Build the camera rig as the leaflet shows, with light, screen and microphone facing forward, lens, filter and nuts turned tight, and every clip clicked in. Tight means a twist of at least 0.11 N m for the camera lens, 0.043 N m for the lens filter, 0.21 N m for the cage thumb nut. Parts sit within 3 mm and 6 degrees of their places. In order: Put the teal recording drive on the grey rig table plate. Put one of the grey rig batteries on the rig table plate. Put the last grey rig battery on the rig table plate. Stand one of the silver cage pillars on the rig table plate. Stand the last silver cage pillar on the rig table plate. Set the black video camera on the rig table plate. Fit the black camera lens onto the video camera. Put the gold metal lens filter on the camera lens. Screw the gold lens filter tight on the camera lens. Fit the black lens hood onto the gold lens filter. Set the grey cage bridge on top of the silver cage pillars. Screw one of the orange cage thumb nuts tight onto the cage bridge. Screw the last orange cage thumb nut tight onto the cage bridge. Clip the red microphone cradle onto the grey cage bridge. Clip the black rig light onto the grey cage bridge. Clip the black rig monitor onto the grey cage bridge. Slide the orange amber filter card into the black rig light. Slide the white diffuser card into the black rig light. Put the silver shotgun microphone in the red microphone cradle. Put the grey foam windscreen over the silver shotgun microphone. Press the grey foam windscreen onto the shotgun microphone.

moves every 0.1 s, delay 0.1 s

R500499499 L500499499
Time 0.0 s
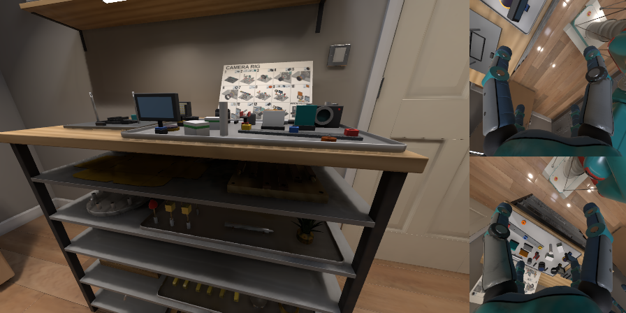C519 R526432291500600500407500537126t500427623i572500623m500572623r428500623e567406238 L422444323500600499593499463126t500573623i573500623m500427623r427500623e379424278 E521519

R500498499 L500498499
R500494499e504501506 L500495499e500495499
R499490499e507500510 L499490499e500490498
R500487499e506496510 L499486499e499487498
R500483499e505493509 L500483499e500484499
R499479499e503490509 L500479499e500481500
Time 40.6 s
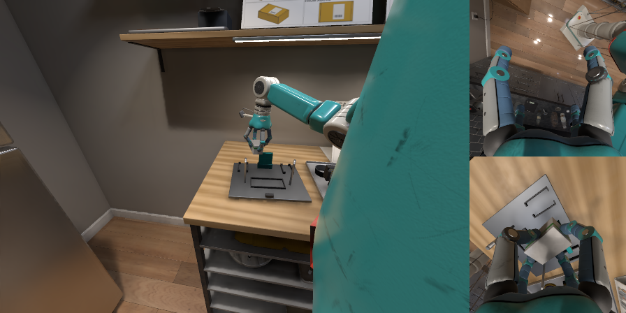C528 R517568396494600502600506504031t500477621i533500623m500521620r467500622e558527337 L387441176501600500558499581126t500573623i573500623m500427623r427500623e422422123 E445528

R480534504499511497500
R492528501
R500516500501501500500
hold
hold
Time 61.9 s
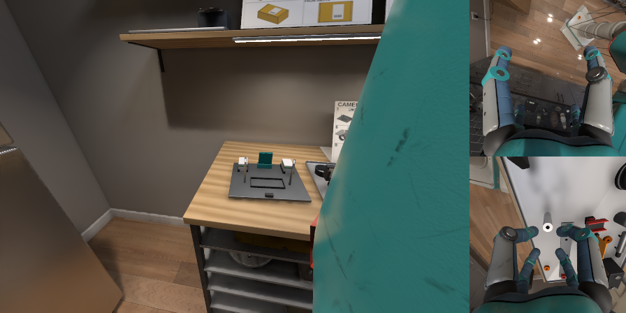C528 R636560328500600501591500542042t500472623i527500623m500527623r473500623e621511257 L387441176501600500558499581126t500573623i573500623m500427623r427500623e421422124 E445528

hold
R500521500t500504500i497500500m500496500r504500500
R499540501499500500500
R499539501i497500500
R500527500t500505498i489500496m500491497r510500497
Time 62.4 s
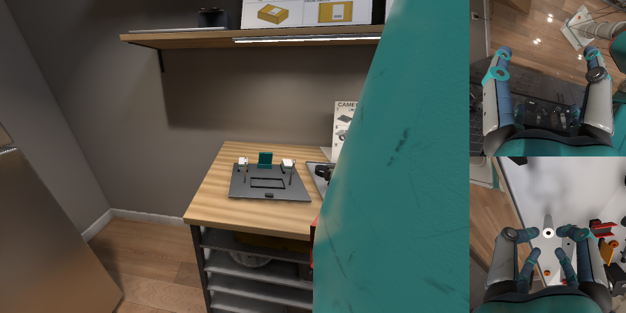C528 R635571328500600500591500542036t500475623i525500623m500525623r475500623e618516258 L387441176501600500558499581126t500573623i573500623m500427623r427500623e421422124 E445528

R500516499t500501500i499500500m500499500r501500500
R500507500t500506498i490500496m500491496r509500496
R500502500t500498502i504500502m500503502r496500502
hold
Rt500500501i501500502m500501502r499500502
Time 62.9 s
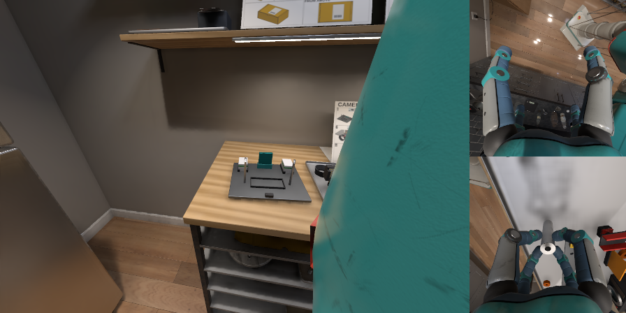C528 R636578328500600500591500542028t500478622i519500622m500520622r481500622e617518259 L387441176501600500558499581126t500573623i573500623m500427623r427500623e421422124 E445528

Rt500511500i491500501m500491501r509500501
Rt500507497i491500496m500491496r509500496
Rt500502500i498500500m500498500r503500500
Rt500501500i497500499m500497499r503500499
Rt500512495i482500492m500483492r517500492
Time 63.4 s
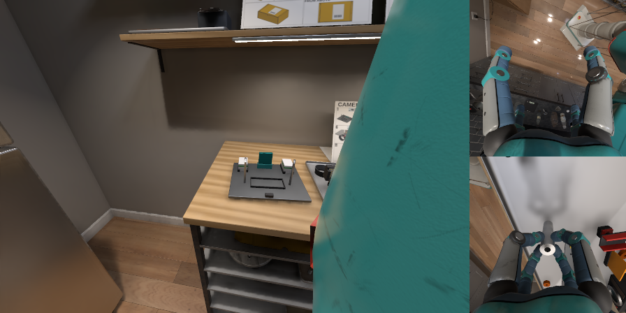C528 R636578328500600500591500542020t500483622i516500622m500516622r484500622e617518259 L387441176501600500558499581126t500573623i573500623m500427623r427500623e421422124 E445528

Rt500522488i470500480m500470480r530500480
Rt500525483i465500472m500466473r535500472
hold
R500499500r533500473
Ri467500473
hold
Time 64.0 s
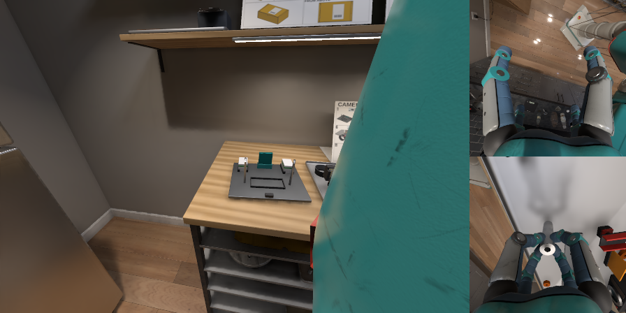C528 R636578328500600500591500542014t500486622i514500622m500513622r486500622e617518259 L387441176501600500558499581126t500573623i573500623m500427623r427500623e421422124 E445528

hold
R500487500500500501500
R498474502500498502500
R491463509502492506500
R481457518503486510500
R468459526503483512500
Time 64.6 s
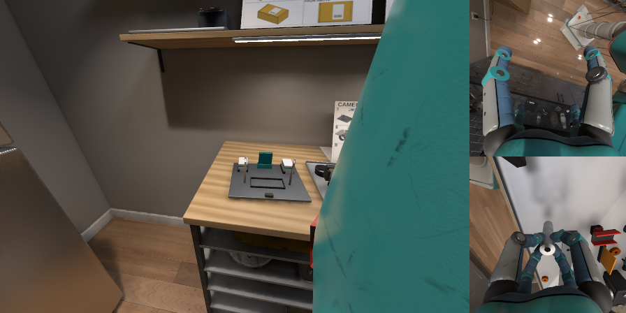C528 R633566331494600502587505549014t500486622i514500622m500513622r486500622e621513261 L387441176501600500558499581126t500573623i573500623m500427623r427500623e421422124 E445528

R456464532504482511500
R448470533504482509500
R444474531504483507500
R441477528504485505500
R439480526504486503500
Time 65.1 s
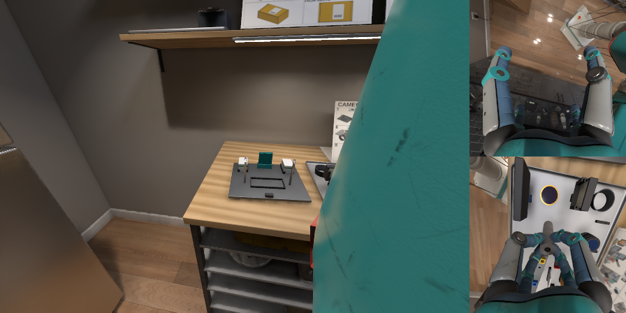C528 R607549348477597504565513575013t500486622i514500622m500513622r486500622e622513277 L387441176501600500558499581126t500573623i573500623m500427623r427500623e421422124 E445528

R438482525503487501500e497496540
R437484523503488500500e497491543
R436485521503488500500e492492547
R434486519502488499500e491484551
R434488517502489497500e486480555
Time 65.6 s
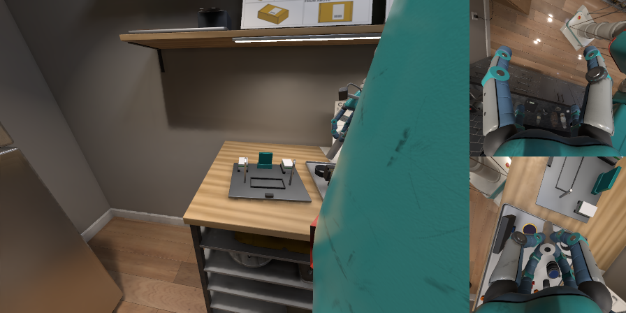C528 R572541361475597503545509589013t500486622i514500622m500513622r486500622e619508302 L387441176501600500558499581126t500573623i573500623m500427623r427500623e421422123 E445528

R434490515502489496500
R435492514502489495500
R434493513501489495500
R437496511500490494500
R440499509500491493500
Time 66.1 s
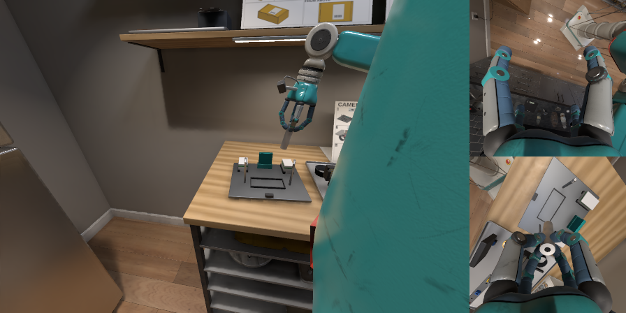C528 R536537368484599501526503597013t500486622i514500622m500513622r486500622e601499333 L387441176501600500558499581126t500573623i573500623m500427623r427500623e421422123 E445528

R444504507500491493500
R448509506499491492500e444506531
R462517504499492493500e454514519
R477523501499494496500
R491517499500497498500
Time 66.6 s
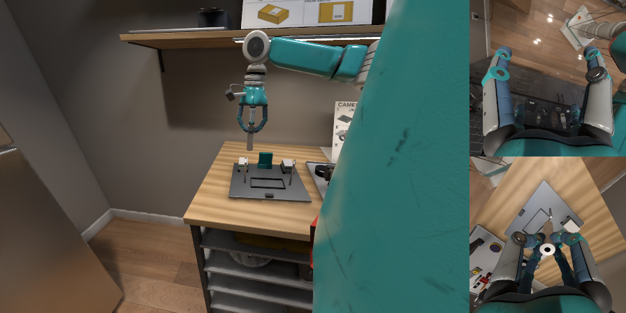C528 R511543372499600498511502599013t500486622i514500622m500513622r486500622e578501347 L387441176501600500558499581126t500573623i573500623m500427623r427500623e422422123 E445528

R498505499
hold
hold
hold
R501501500500500501500
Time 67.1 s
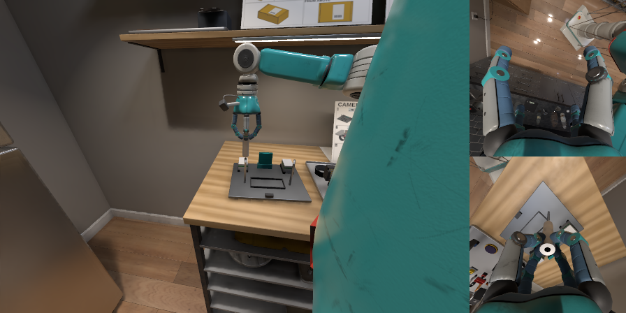C528 R509546372500600498509502600013t500486622i514500622m500513622r486500622e576502347 L387441176501600500558499581126t500573623i573500623m500427623r427500623e421422123 E445528

R502503500
R502504500
R501504500
R500505500
R500505500
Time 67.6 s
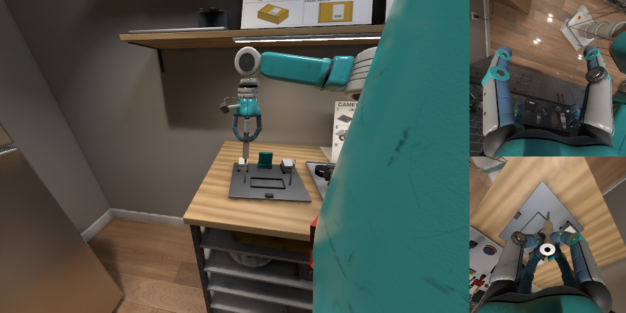C528 R509549372499600498509502600013t500486622i514500622m500513622r486500622e577503347 L387441176501600500558499581126t500573623i573500623m500427623r427500623e421422123 E445528

hold
hold
hold
R501510499
R501522499
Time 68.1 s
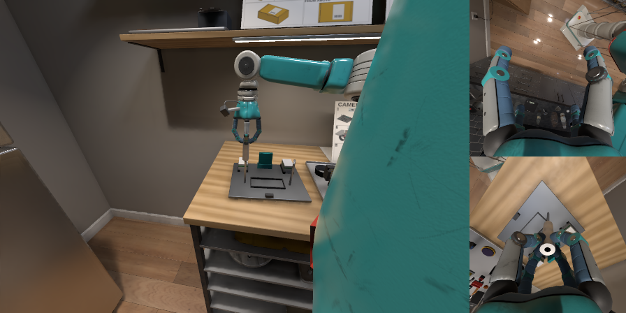C528 R509550372499600498509502600013t500486622i514500622m500513622r487500622e577504346 L387441176501600500558499581126t500573623i573500623m500427623r427500623e421422123 E445528

R501530499
R500533500500500501500
R500534500
R501532499
R501527499
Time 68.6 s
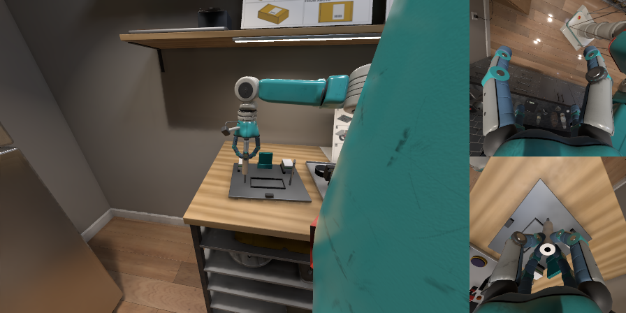C528 R509568372499600498509502600013t500486622i514500622m500513622r487500622e576512343 L387441176501600500558499581126t500573623i573500623m500427623r427500623e421422123 E445528

R501520499
R500510500
hold
hold
hold
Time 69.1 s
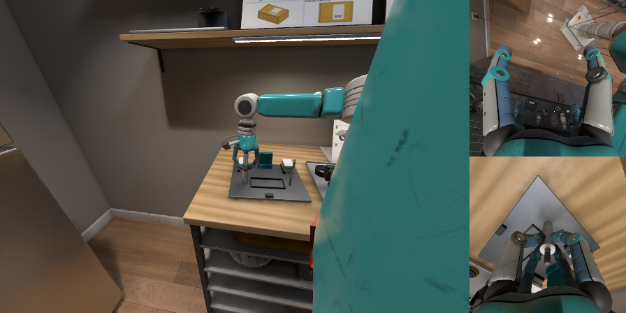C528 R509576372499600498509502600013t500486622i514500622m500513622r487500622e575515342 L387441176501600500558499581126t500573623i573500623m500427623r427500623e421422123 E445528

Rt500518488i473500481m500474482r527500481
Rt500507497i490500495m500490495r510500495
Rt500499500i501500500m500501500r499500500
Rt500498500i502500500m500502500r498500500
Rt500497500i503500500m500503500r497500500
Rt500496500i503500500m500503500r497500500
Rt500493500i507500500m500507500r493500500
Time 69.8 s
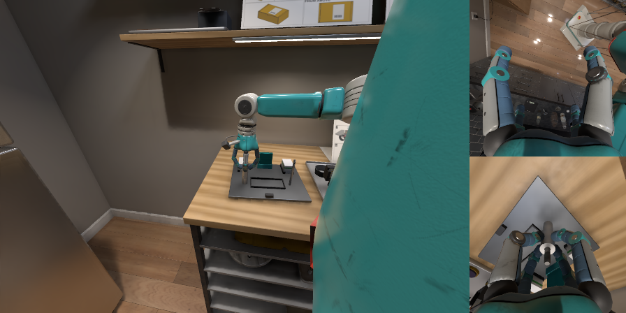C528 R509576372499600498509502600020t500483622i517500622m500516622r483500622e575514342 L387441176501600500558499581126t500573623i573500623m500427623r427500623e421422123 E445528

Rm500506501
Rm500505501r495500501
Rt500499501i502500501
R501498500i501500501
R501491500
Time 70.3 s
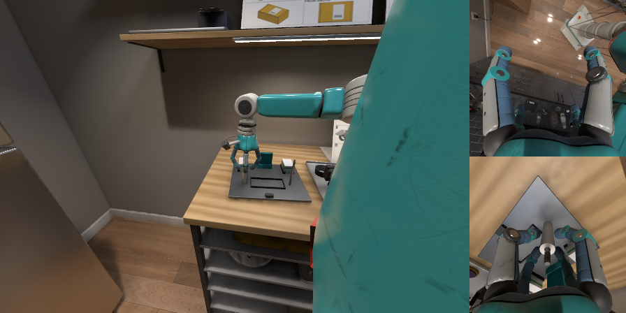C528 R509576372499600498509502600033t500476623i523500623m500523623r477500623e575514342 L387441176501600500558499581126t500573623i573500623m500427623r427500623e421422123 E445528

R500482499
R500477499
R501474500
R502471500501501500500
R503468499502503501500
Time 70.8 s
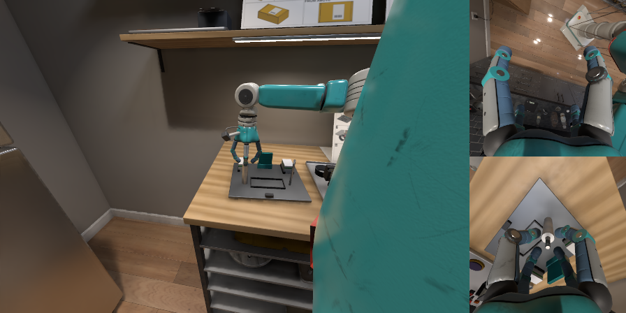C528 R509566372498600498509502600033t500477623i524500623m500523623r476500623e577509344 L387441176501600500558499581126t500573623i573500623m500427623r427500623e421422123 E445528

R512462498507508503500
R521457496511513504500t500496500i504500500m500504500r496500500
R526462495510512504500m500505500
R525470496507509503500m500504500
R515484498
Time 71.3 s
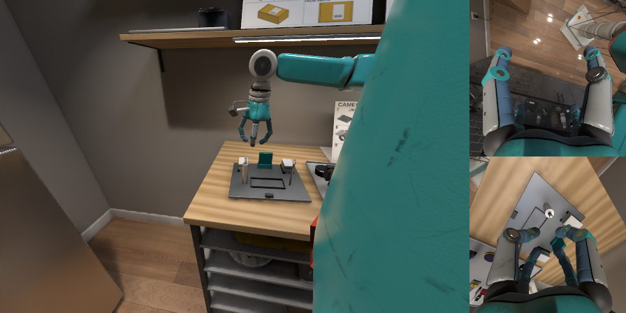C528 R518546371493599514526489596040t500473623i526500623m500526623r474500623e592498341 L387441176501600500558499581126t500573623i573500623m500427623r427500623e421422124 E445528

R504495499
R500499500
hold
hold
hold
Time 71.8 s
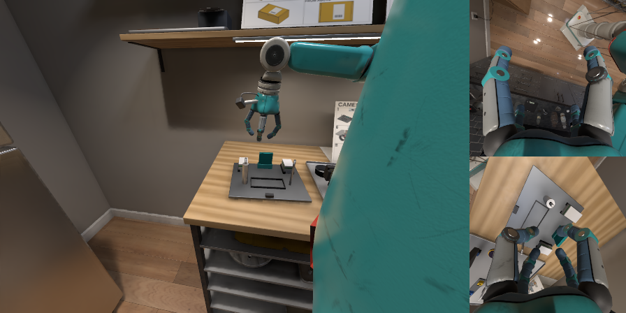C528 R521544370493599515529487595041t500473623i527500623m500528623r473500623e593497340 L387441176501600500558499581126t500573623i573500623m500427623r427500623e421422123 E445528

R501499500
R501500500
hold
R501499499
hold
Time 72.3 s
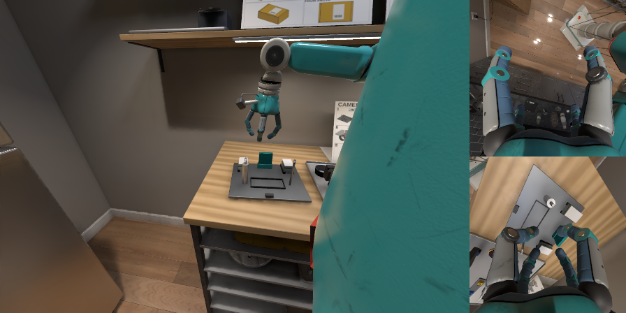C528 R521544371494599515529487595041t500473623i527500623m500528623r473500623e593497340 L387441176501600500558499581126t500573623i573500623m500427623r427500623e421422123 E445528

hold
B499500502
B498500509
B495500519
B492500530
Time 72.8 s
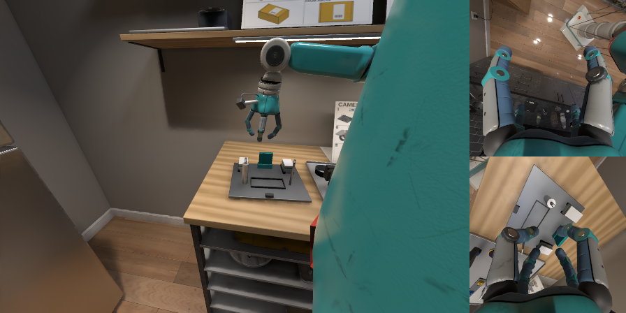C528 R521544370494599515529487595041t500473623i527500623m500528623r473500623e593497340 L387441176501600500558499581126t500573623i573500623m500427623r427500623e423422122 E445528

R501498498 L503498497 B490501540
B488502548
L500499499 B485502557
B483503568
R500499500 B482504577
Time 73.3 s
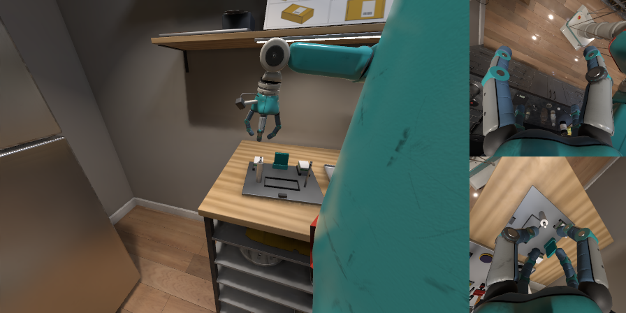C528 R521544370494599515529487595041t500473623i527500623m500528623r473500623e591497341 L387441176501600500558499581126t500573623i573500623m500427623r427500623e425422121 E445528

L502499499 B481505585
B479506594
L499499499 B478506602
R500499499 B477507607
L502498499 B477508608
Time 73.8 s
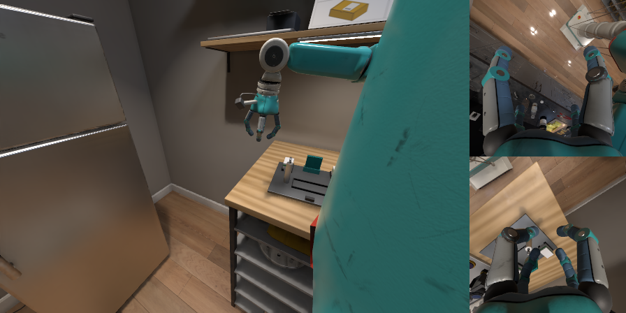C528 R520544370494599515529487595041t500473623i527500623m500528623r473500623e590497342 L387441176501600500558499581126t500573623i573500623m500427623r427500623e425422120 E445528

R500499500 B477510608
L499500500500499500500 B478511608
B479512606
B481513601
B483515594
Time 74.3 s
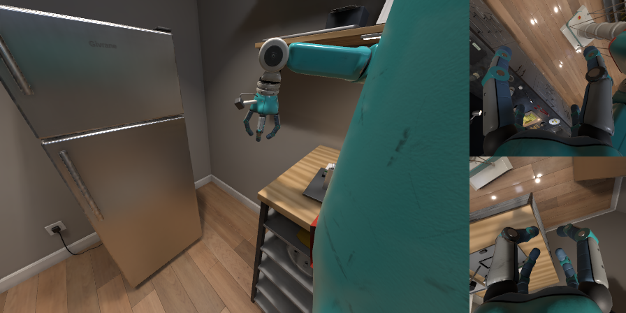C528 R520544370494599515529487595041t500473623i527500623m500528623r473500623e590497342 L387441175501600500558499582126t500573623i573500623m500427623r427500623e424422120 E445528

B485516587
R500499500 B488516579
L500498501 B491517571
B495518559
R501499500 L500499501500501500500 B498519545
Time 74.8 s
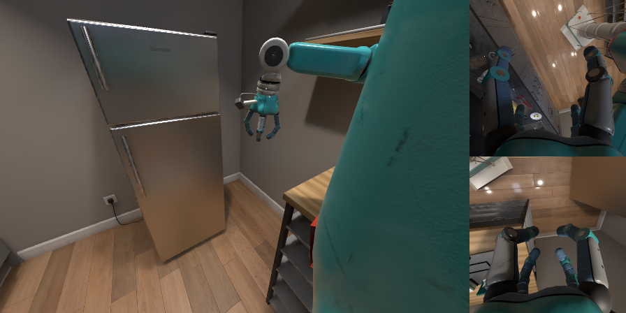C528 R520544370493599515529487595041t500473623i527500623m500528623r473500623e590497342 L387441176501600500558499582126t500573623i573500623m500427623r427500623e423422121 E445528

L498500501 B501519525
L499499502 B499519509
R502499501 B491520491
L503498500 B479519483
R505497497 B468517484
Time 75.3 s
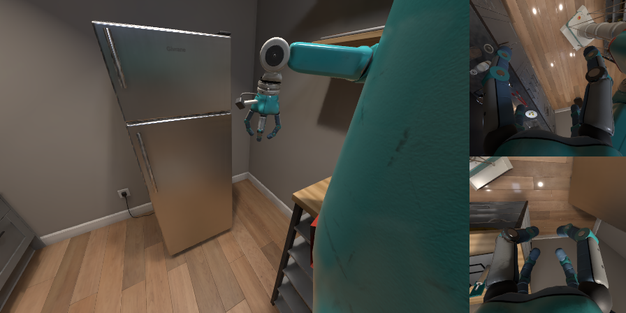C529 R521544370494599515529488595041t500473623i528500623m500528623r473500623e597497337 L387441176501600500558499581126t500573623i573500623m500427623r427500623e422422123 E445528

L506498495 B460515478
B452513470
L499499501 B445512461
R501499500500501500500 L499499501 B439511453
R503498498 B436508450
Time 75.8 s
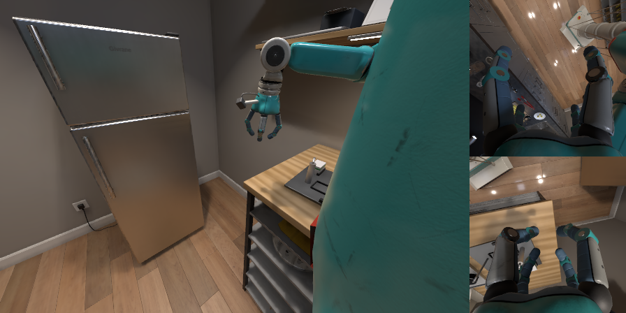C528 R521544370494599515529488595041t500473623i528500623m500528623r473500623e599497335 L387441176501600500558499581126t500573623i573500623m500427623r427500623e422422123 E445528

B436505450
L501499499 B437503444
B440503440
B444504443
B451503449
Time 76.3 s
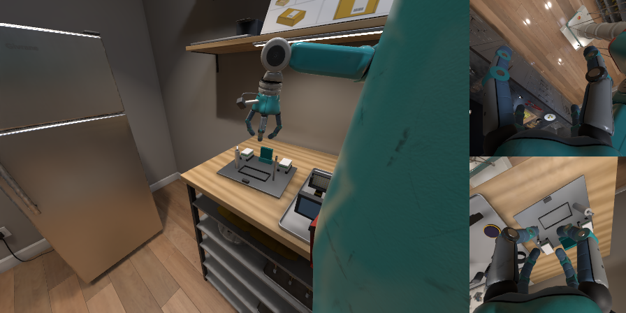C528 R521544370493599515529488595041t500473623i528500623m500528623r473500623e598497336 L387441177501600500558500581126t500573623i573500623m500427623r427500623e421422123 E445528

B458500459
B467500467
R498501503 B478500476
B489501488
R496499500 L496500498
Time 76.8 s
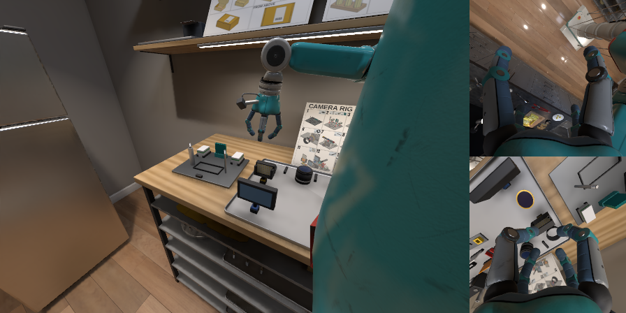C528 R521544370493599515529488595041t500473623i528500623m500528623r473500623e592497340 L387441177500600500558500581126t500573623i573500623m500427623r427500623e420422124 E445528

hold
hold
hold
hold
L501499499
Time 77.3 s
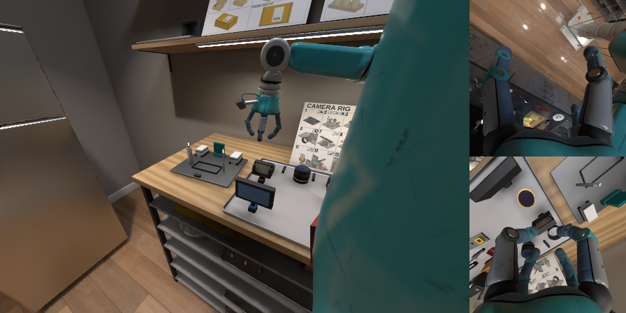C528 R521544370494599515529488595041t500473623i528500623m500528623r473500623e593497340 L387441176501600500558499581126t500573623i573500623m500427623r427500623e421422123 E445528

hold
hold
hold
R503498499 B500500500
R512498498500502500500
